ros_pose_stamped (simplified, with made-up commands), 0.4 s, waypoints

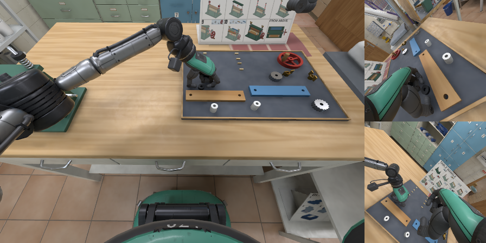R 463 -167 279, 1 0 -100, 98 18 1, 18, tips 16 23 107, 17 70 107, 6 43 74, -10 40 66, -21 39 60. L 542 -72 5, 2 -1 -100, 2 100 -1, 20, tips 17 -22 106, 17 -71 107, 6 -43 74, -10 -40 66, -21 -39 60. Base. Head 0 46. Camera 180 0 379, 50 0 -87, 0 -100 0
right_pose: {position: {x: 0.4630, y: -0.1667, z: 0.2786}, orientation: {x: 0.640, y: 0.768, z: 0.003, w: 0.001}}
right_gripper: {position: 0.0184}
right_thumb: {thumb_x: 0.0165, thumb_y: 0.0234, thumb_z: 0.1067}
right_index: {index_x: 0.0171, index_y: 0.0703, index_z: 0.1074}
right_middle: {middle_x: 0.0062, middle_y: 0.0434, middle_z: 0.0742}
right_ring: {ring_x: -0.0098, ring_y: 0.0402, ring_z: 0.0658}
right_little: {little_x: -0.0215, little_y: 0.0388, little_z: 0.0596}
left_pose: {position: {x: 0.5420, y: -0.0718, z: 0.0046}, orientation: {x: 0.010, y: 1.000, z: -0.006, w: 0.010}}
left_gripper: {position: 0.0201}
left_thumb: {thumb_x: 0.0167, thumb_y: -0.0223, thumb_z: 0.1061}
left_index: {index_x: 0.0168, index_y: -0.0713, index_z: 0.1074}
left_middle: {middle_x: 0.0061, middle_y: -0.0434, middle_z: 0.0743}
left_ring: {ring_x: -0.0100, ring_y: -0.0405, ring_z: 0.0663}
left_little: {little_x: -0.0209, little_y: -0.0392, little_z: 0.0596}
base: {forward: 0.0000, left: 0.0000, turn_left: 0.000}
head: {pan: -0.001, tilt: 0.803}

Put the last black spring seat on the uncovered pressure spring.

right_pose: {position: {x: 0.4631, y: -0.1669, z: 0.2785}, orientation: {x: 0.640, y: 0.768, z: 0.003, w: 0.001}}
right_gripper: {position: 0.0185}
right_thumb: {thumb_x: 0.0168, thumb_y: 0.0226, thumb_z: 0.1067}
right_middle: {middle_x: 0.0062, middle_y: 0.0431, middle_z: 0.0735}
right_ring: {ring_x: -0.0099, ring_y: 0.0402, ring_z: 0.0654}
right_little: {little_x: -0.0213, little_y: 0.0388, little_z: 0.0596}
left_pose: {position: {x: 0.5422, y: -0.0714, z: 0.0044}, orientation: {x: 0.010, y: 1.000, z: -0.006, w: 0.010}}
left_gripper: {position: 0.0125}
left_thumb: {thumb_x: 0.0177, thumb_y: -0.0273, thumb_z: 0.1061}
left_index: {index_x: 0.0174, index_y: -0.0653, index_z: 0.1074}
left_middle: {middle_x: 0.0061, middle_y: -0.0434, middle_z: 0.0744}
left_ring: {ring_x: -0.0100, ring_y: -0.0405, ring_z: 0.0659}
left_little: {little_x: -0.0214, little_y: -0.0392, little_z: 0.0597}
